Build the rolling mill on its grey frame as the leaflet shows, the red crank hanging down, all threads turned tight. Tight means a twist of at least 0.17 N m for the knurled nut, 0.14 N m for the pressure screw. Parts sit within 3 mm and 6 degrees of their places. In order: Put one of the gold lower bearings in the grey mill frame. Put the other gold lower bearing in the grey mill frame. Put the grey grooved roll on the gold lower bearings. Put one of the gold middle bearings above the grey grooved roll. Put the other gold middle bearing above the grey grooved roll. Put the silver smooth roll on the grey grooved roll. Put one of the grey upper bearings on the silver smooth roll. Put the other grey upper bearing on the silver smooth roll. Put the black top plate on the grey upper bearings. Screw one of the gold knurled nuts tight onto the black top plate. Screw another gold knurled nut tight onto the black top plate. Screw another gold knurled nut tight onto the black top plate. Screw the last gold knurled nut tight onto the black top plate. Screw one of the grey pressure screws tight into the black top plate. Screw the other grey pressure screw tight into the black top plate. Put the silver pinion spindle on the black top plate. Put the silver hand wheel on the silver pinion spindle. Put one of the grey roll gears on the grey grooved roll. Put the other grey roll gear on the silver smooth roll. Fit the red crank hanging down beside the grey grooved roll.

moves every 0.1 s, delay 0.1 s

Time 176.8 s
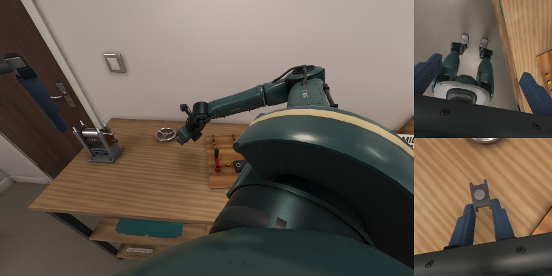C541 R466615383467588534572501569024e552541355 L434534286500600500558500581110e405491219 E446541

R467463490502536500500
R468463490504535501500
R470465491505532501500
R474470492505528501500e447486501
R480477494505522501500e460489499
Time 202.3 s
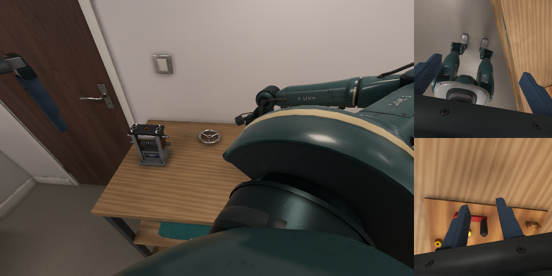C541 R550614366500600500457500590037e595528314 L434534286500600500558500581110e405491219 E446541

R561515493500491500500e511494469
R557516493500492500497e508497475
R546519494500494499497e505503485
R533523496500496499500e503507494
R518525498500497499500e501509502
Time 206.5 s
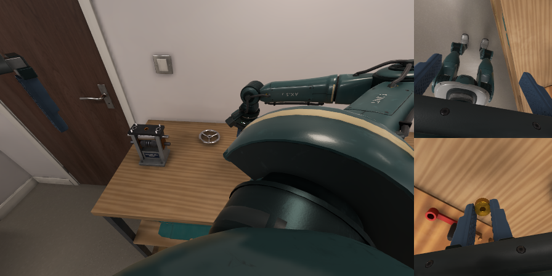C541 R524608371500600500421500562021e585534331 L434534286500600500558500581110e405491219 E446541

R438484509500490500500
R438484509500490501500
R438484510500490501500
R439484510500489500500
R439484510500489500500
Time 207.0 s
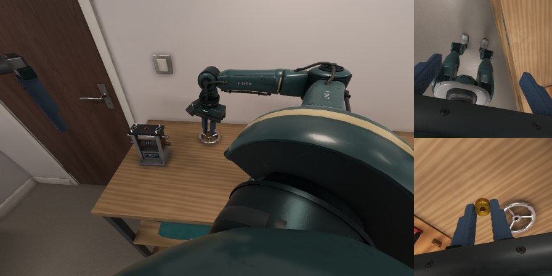C541 R491599376500600499411500545021e561541351 L434534286500600500558500581110e405491219 E446541

R439485509501490500500
R438485509501490500500e440502519
R438486509500490501500
R438488510500490501500
R438492510500489500500
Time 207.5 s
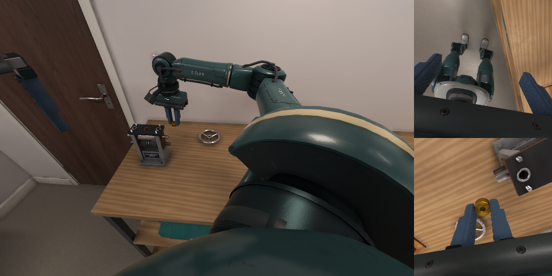C541 R457591382500600499404500527021e529543360 L434534286500600500558500581110e405491219 E446541

R438495510501489500500
R438499509501490501500
R446502508501491501500
R457504507501493501500
R472504506501495501500
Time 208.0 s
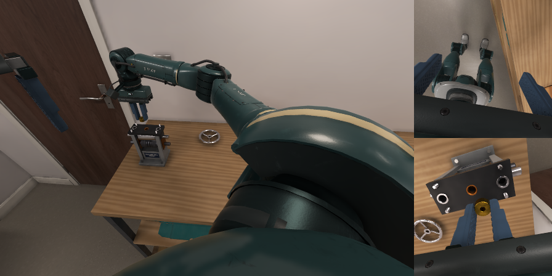C541 R427591386500600499401500510021e494541354 L434534286500600500558500581110e405491219 E446541

R484504504
R493503503
hold
R500500501500500500500
R501500500
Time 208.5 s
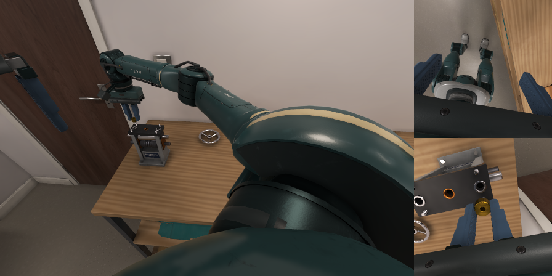C541 R422592387500600500400500508021e488541351 L434534286500600500558500581110e405491219 E446541

hold
R500502500
R500504501500499500500
R500506501501499499500
R500508501
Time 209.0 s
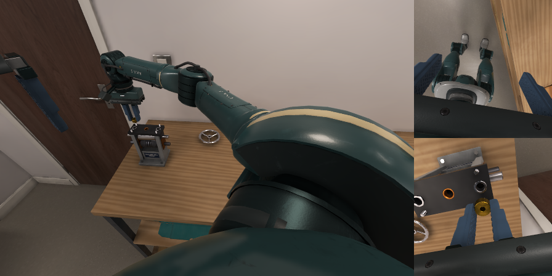C541 R422593387500600500400500507021e488542351 L434534286500600500558500581110e405491219 E446541

R499508500
R500507500
R500506500
R500504500
R501502500
